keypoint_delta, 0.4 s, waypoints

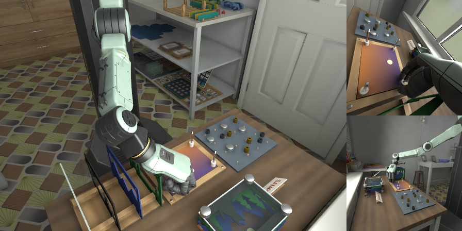R 3 554 392, 0 100 0, 100 0 -7, 21, tips 19 36 149, 31 76 150, 8 76 150, -13 48 79. Base. Camera 1304, 0 61 79, 100 -1 0

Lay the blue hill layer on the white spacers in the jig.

R485371498498501519500501483t500497500i500503500m500503500r500500500 B500500500
